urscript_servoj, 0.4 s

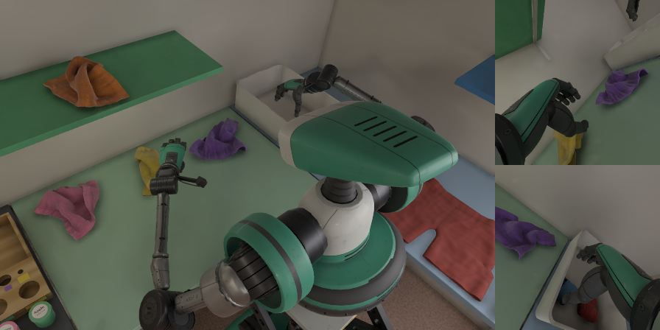R joints 30 74 -9 115 62 -70 29, 525 -363 194, 9 0 -100, 100 0 9, 87, tips 15 -3 124, 21 97 125, 4 100 125, -12 101 122, -28 101 104. L joints 33 35 -30 107 53 -34 -9, 589 58 116, 44 -41 -80, -61 52 -60, 49, tips 15 -15 124, 21 -79 125, 4 -80 125, -13 -80 122, -28 -82 109. Torso joints 214. Base. Camera -160 515 1015, 48 -50 -72, -65 -76 9
servoj([0.5319, 1.2983, -0.1552, 2.0120, 1.0898, -1.2254, 0.4976]) # right
rq_move(24) # right
set_thumb([0.015, -0.003, 0.124]) # right
set_index([0.021, 0.097, 0.125]) # right
set_middle([0.004, 0.100, 0.125]) # right
set_ring([-0.012, 0.101, 0.122]) # right
set_little([-0.028, 0.101, 0.104]) # right
servoj([0.5748, 0.6046, -0.5297, 1.8631, 0.9236, -0.5910, -0.1534]) # left
rq_move(124) # left
set_thumb([0.015, -0.015, 0.124]) # left
set_index([0.021, -0.079, 0.125]) # left
set_middle([0.004, -0.080, 0.125]) # left
set_ring([-0.013, -0.080, 0.122]) # left
set_little([-0.028, -0.082, 0.109]) # left
set_torso([0.214])
set_base([0.000, 0.000, 0.0000])

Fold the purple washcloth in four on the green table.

servoj([0.3430, 1.3081, -0.1110, 2.2295, 0.8371, -1.1146, 0.7731]) # right
rq_move(63) # right
set_thumb([0.015, 0.005, 0.124]) # right
set_index([0.021, 0.089, 0.125]) # right
set_middle([0.004, 0.092, 0.125]) # right
set_ring([-0.012, 0.094, 0.122]) # right
set_little([-0.028, 0.093, 0.108]) # right
servoj([0.5861, 0.5733, -0.5709, 1.7960, 0.9718, -0.5085, -0.2305]) # left
rq_move(133) # left
set_thumb([0.015, -0.018, 0.124]) # left
set_index([0.021, -0.077, 0.125]) # left
set_middle([0.004, -0.079, 0.125]) # left
set_ring([-0.013, -0.078, 0.122]) # left
set_little([-0.028, -0.081, 0.109]) # left
set_base([0.000, 0.000, -0.0001])
